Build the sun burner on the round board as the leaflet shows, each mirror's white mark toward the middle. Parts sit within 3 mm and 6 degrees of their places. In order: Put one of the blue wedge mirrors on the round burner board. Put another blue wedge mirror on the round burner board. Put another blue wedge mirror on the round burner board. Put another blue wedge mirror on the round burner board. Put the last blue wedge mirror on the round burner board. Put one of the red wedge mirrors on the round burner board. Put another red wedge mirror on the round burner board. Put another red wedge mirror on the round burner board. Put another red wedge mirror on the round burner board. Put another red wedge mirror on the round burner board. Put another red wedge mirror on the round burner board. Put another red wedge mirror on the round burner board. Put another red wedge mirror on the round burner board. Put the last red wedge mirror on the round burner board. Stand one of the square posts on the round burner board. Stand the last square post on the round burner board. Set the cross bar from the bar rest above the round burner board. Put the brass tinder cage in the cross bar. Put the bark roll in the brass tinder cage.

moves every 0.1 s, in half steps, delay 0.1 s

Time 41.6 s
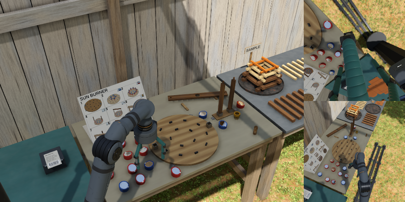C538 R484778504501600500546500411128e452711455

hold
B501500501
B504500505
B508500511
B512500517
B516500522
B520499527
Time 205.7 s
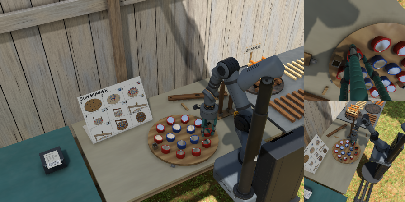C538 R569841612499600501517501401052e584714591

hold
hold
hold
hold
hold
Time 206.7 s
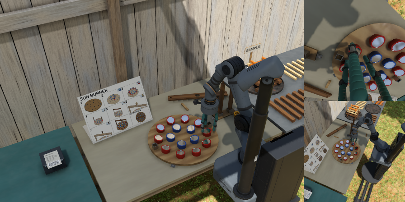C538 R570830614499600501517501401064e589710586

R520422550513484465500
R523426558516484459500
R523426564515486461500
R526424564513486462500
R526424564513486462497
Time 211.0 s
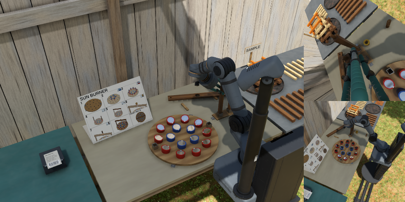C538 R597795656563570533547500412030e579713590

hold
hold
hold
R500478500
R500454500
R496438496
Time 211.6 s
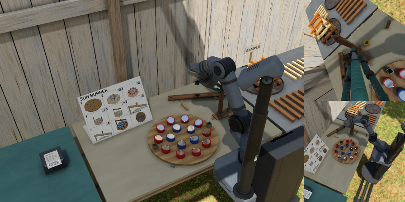C538 R597792656563571533547500412029e580713589

R487436490500500500500
R465450478496490501500
R444468465491480506500
R430484454489472508500e509480455
R426494449487466510500
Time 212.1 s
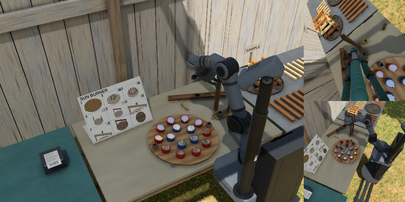C538 R588779650556574537556498417029e581708581

R423498449487466510500
R419500448487466510500
R417500446491466508500
R420498446493466507500
R419498445493466507500
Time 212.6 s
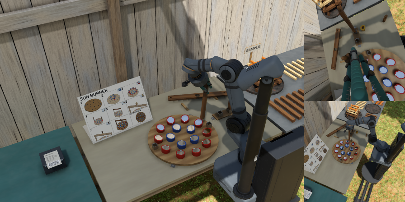C538 R567778636537581545580497440029e583703568

R417498446496464507500
R419498448497464506500
R419498448497464506500
R420498446500466506500
R420498446503466506500
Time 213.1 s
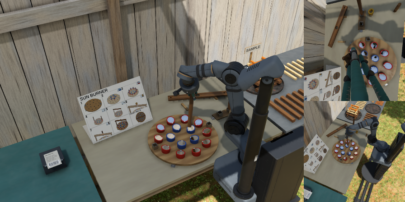C538 R545778621517584551595500470029e584702559

R417498446503464506500
R417498446503464503500
R420498446506464503500
R419496448508464503500
R419496448508466503500
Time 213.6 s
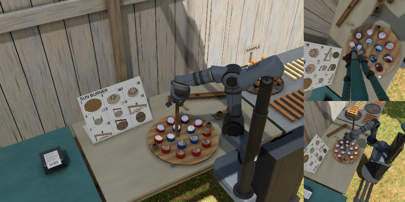C538 R523777606496582558600503503029e582701553

R419496445510466502500
R419496448513464502500
R422496448516464502500
R429500452517464500500
R438504459517468500500
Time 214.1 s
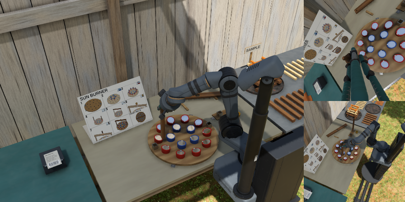C538 R501776592475574563594502535029e575702548

R451514467510480502500
R462522475503492500500
R479522487
R493516496
R503510500
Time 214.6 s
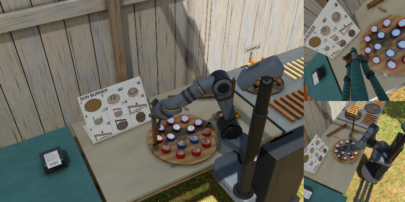C538 R491781585468570564589499546029e567703544

hold
hold
hold
R500502500
R500506500499498501500
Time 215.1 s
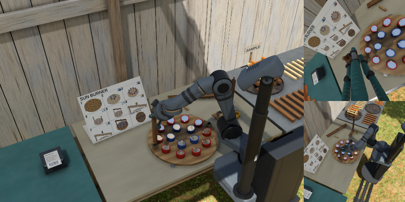C538 R491782585468570564589499546029e567703544

R499508499497496500500
R500508500497496500500
R500510500
R500510500499500501500
R500510500
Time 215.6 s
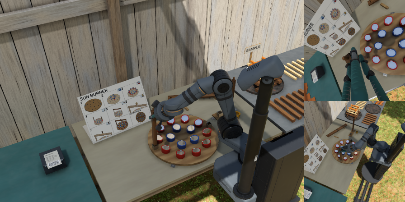C538 R491784585466571562588500548029e567703545

R500510500
R500510500
R500510500
R500510500
R500510500
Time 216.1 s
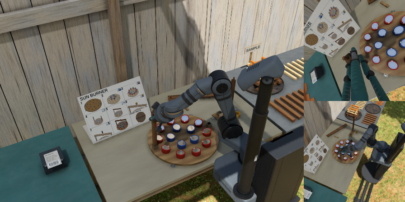C538 R491787585466571562588501548029e566703545

R500510500
R500510500
R501510499
R501510499
R500512500
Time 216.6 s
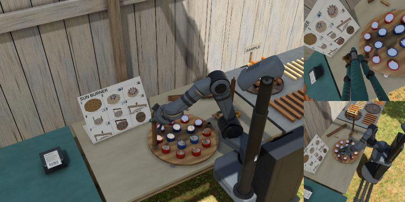C538 R491790585465571562588501548029e565704545

R500512500
R500508500
hold
hold
R500500500500500500522
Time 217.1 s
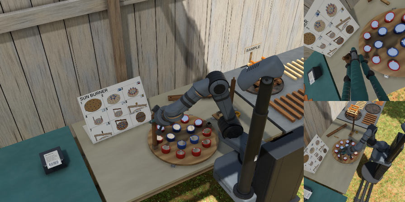C538 R491792585466571561588501548029e563704545

hold
hold
hold
hold
hold
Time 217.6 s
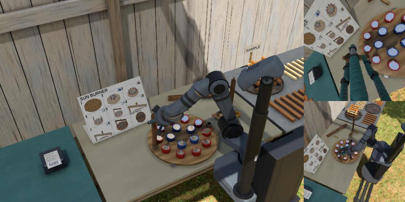C538 R491792585466571561588501548051e563704545

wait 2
R500478500
R500454500
R500428500
R500412500
R506416503
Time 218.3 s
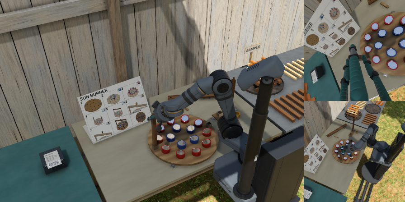C538 R491783585465571561587501548052e568703545

R514432509499502499500
R536458526493512498500
R559480541487524498500
R576498552484532498500
R581508555484534498500
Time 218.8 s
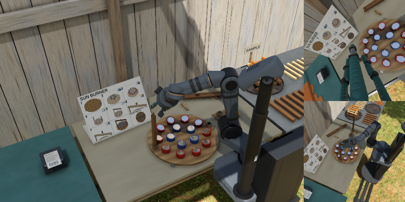C538 R499767590471575560591503541052e578701547

R583512557487536498500e525500523
R583512554487536498500
R583512554489534497500
R584510555492534497503
R584512555493536496503
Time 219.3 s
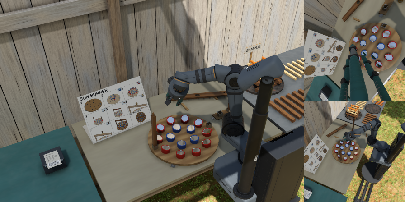C538 R521770605491583556599505509052e585701552

R584512555493536496500
R583512557496536496500
R581512555497536494500
R583512554499536493500
R584510555500536494500
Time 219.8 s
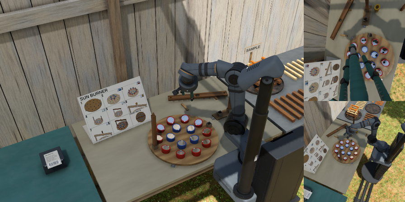C538 R544773620512586550597501476055e587701558

R583510554502536493500
R584510555504534493500
R581510555504534493500
R584510555506534492500
R583510554509534492500
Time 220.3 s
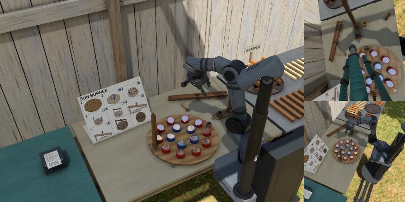C538 R566776636532584544584496445055e586703566

R584510555510534490500
R583510554510534490500
R583510554513534490500
R578510552516536488500
R571508548517534486500
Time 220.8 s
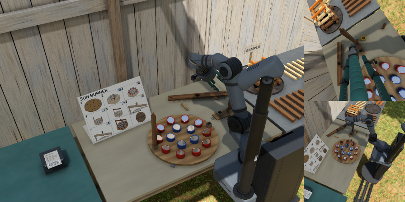C538 R589779650552577536561496421055e584706578

R562512541513522490500
R550514532
R532512519503500500500
R515508510
R503506503
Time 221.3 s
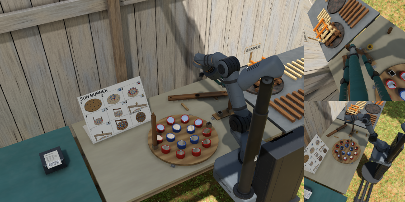C538 R604783660563571532546500411055e585711588

R501504501
hold
hold
hold
hold
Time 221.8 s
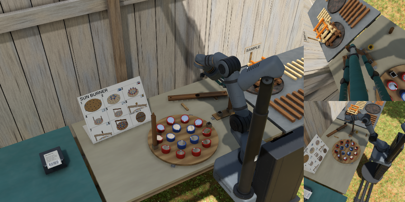C538 R605783661563571533546500411055e585711589

hold
R508510503
R518520505
R525528509
R530530510
R528532512
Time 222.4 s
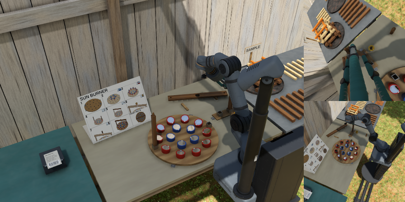C538 R608787662563571533546500411055e587711590

R527530513
R522524512
R517518509
R508508503
hold
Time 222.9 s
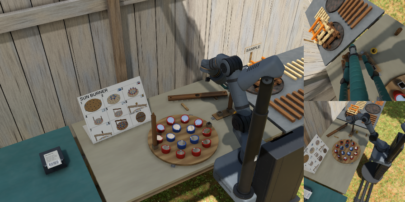C538 R615794665563571533546500411055e589713594

hold
hold
R500502500500500500467
hold
hold
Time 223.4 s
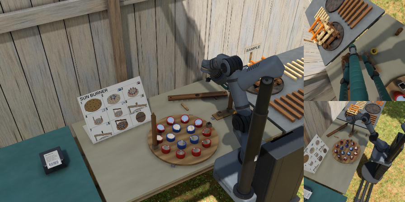C538 R615795665563571533546500411052e589713594

hold
hold
hold
hold
hold
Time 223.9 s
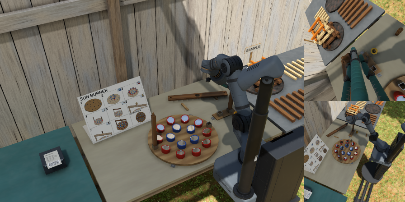C538 R615795665563571533546500411030e589713594

hold
hold
R499476501
R497452500
R493436493
R485432484e505484473
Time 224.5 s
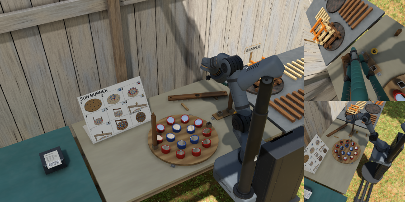C538 R615790665563571533546500411030e590712593

R460446461
R437466438
R422480425
R418490421
R418494421
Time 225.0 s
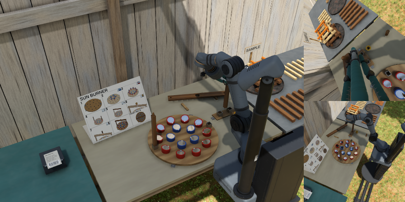C538 R602777653562571534547501412030e587707581

R418496421
R418498421
R422500425
R440512441
R461524460
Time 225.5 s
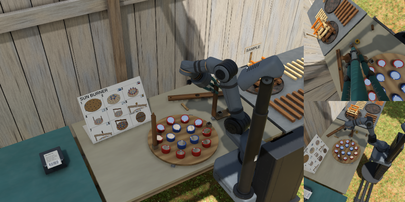C538 R581776632562571533547501412029e577705571

R481524480
R493518493
R500510500
R501504501
R500502500
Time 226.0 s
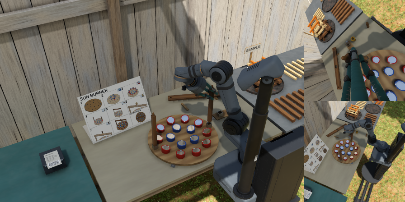C538 R575781626563571533546500411029e572706570

hold
hold
hold
R500502500
R500506500503498500500
R501510501503496500500
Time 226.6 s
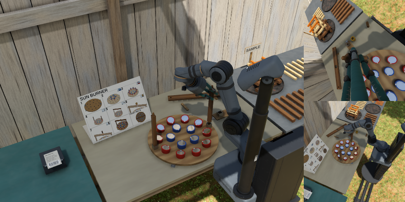C538 R575782627562571533546500411029e572706570

R501510501501496501500
R501510499499498501500
R500510500
R500510500
R500510500
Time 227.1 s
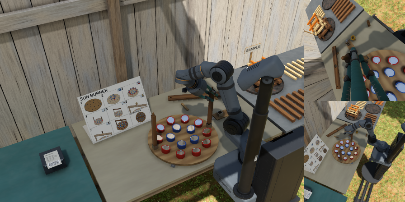C538 R576785627561571535548501412029e573706570

R500510500
R500510500
R500510500
R500510500
R500510500
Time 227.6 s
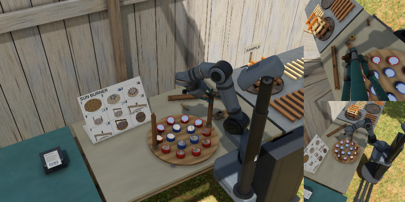C538 R576788627561571535548501413029e572706571

R500510500
R500510500
R500510500
R500510500
R500510500
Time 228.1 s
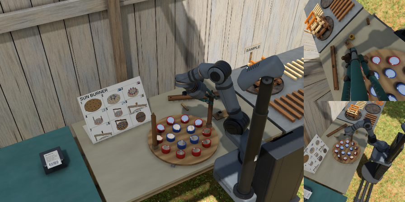C538 R576790627561571535548501413029e571707571

R500510500
R500510500
R500510500
R500510500
R500508500
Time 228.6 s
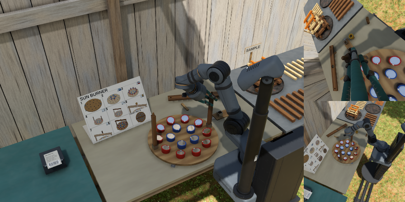C538 R576793627561571535548501413029e570708572

hold
hold
hold
R499500501500500500500
hold
hold
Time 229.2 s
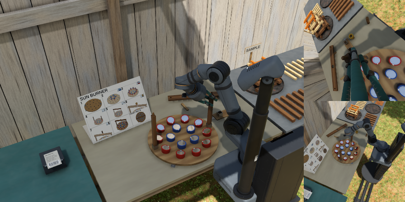C538 R576793627562571535549501413029e569708572

hold
hold
R500502500500500500522
hold
hold
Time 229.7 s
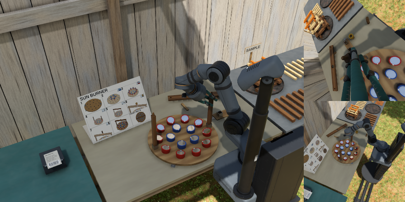C538 R576793627562571535548501413033e569708572

hold
hold
hold
hold
hold
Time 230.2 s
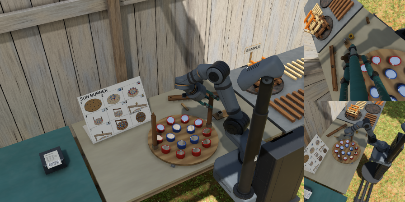C538 R576793627562571535548501413052e569708572

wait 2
R500480500
R500456500
R501426499
R501406499
R500394500
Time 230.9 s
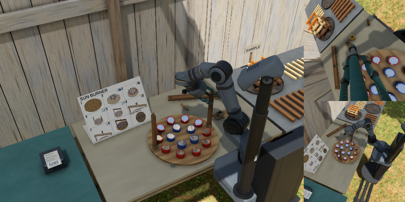C538 R576784627561571535549501413052e573706569

R500392500
R499396501
R500408503501500499500
R500438511499500501500
R497472523496502507497
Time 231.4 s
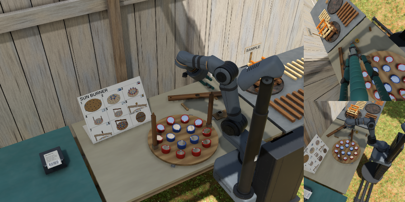C538 R576757627560572535549502413052e577703564

R492514541493506521500
R489548555488510534497
R492568564485510539500
R490576565487510541500
R488576565487510541500
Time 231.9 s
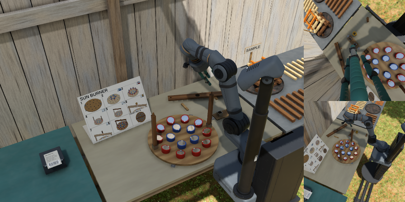C538 R574762637545586524543503410047e578706575

R488578565485510542496
R488578565485510542500
R488578568485510539497
R488576568490510535500
R486578569497510531500
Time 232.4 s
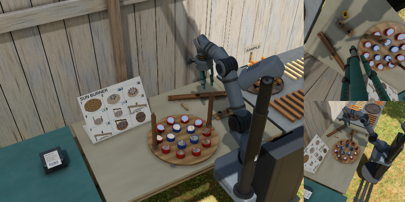C538 R570782654514599506532502405041e584715596

R490578571510512519500
R493578573521512507495
R490578573528512503500
R489578575530512505497
R490578576528512503500
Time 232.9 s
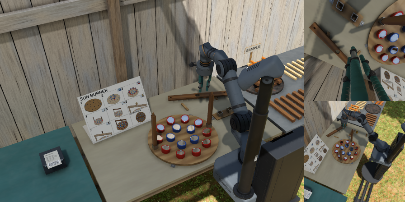C538 R568804673501599514521514403036e586724608

R493578576528512503497
R492578575532514505500
R493574568535514505500e491526517
R491566554524510505500
R492556538
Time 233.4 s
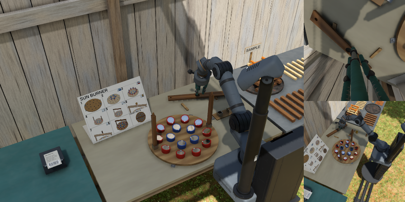C538 R566825693501592539509539408031e583733613

R495540521504500501500
R498524507
R500510500
R500504500
hold
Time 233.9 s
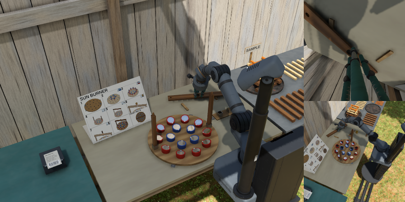C538 R565834698500590543507543410031e582739617

hold
hold
R500500500
R500504503
R501506504
R503508506
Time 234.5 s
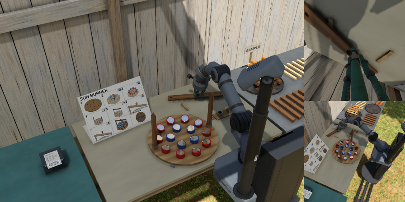C538 R565834698500590543507543410031e582740618

R501508507497500500500
R501510507
R501510507
R501508504
R501508504
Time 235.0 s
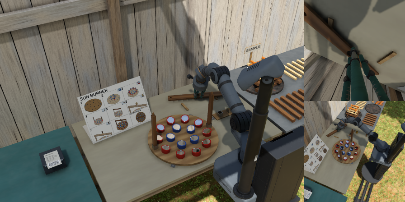C538 R565837700500591542507542409031e582743619

R500508506
R500510506
R500510506
R500510503
R500508503
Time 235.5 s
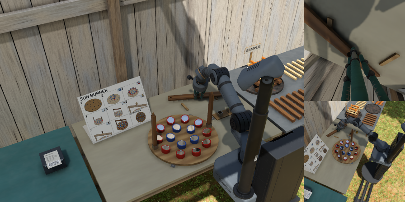C538 R565839702500591542507542409031e582746620

R500510503
R499510504
R500510503
R501510501
R500510500
